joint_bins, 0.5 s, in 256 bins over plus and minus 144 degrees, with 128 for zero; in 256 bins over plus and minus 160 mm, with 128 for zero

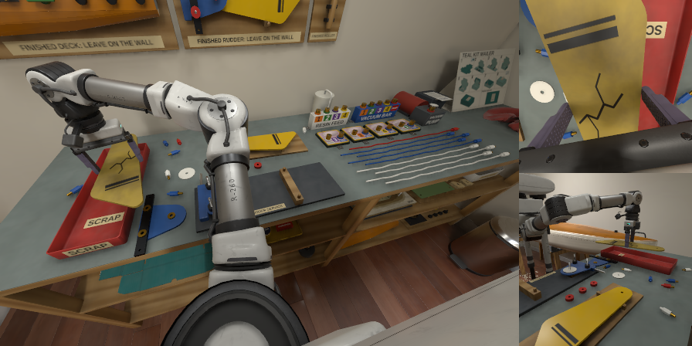R joints 14 111 -87 79 -69 97 55, 743 266 125, -1 0 -100, -21 98 0, 101. Torso joints 540. Base. Camera 248 -23 474, 68 -20 -71, -29 -96 0

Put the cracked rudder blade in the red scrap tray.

118 125 122 118 126 125 137 211 128 128 128 128
